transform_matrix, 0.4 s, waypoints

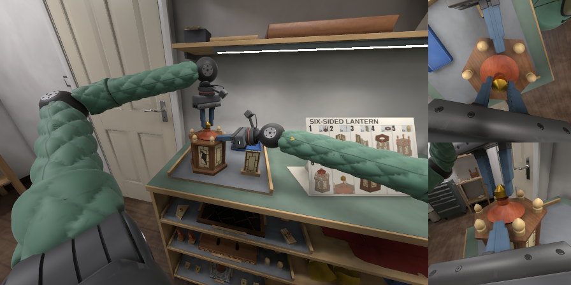R 529 445 176, -30 92 -23, 95 31 0, 0. L 524 512 224, 0 0 -100, -99 16 0, 29. Base. Camera 123 70 420, 64 64 -43, 71 -71 0
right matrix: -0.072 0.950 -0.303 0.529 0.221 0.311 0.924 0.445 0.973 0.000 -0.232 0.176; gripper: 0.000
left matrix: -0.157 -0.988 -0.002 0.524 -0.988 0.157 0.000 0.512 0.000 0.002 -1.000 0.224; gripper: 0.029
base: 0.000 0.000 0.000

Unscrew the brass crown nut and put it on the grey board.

right matrix: -0.078 0.950 -0.303 0.529 0.247 0.313 0.917 0.446 0.966 -0.004 -0.259 0.167
left matrix: 0.635 -0.773 -0.003 0.524 -0.773 -0.634 -0.003 0.513 0.001 0.004 -1.000 0.224; gripper: 0.000
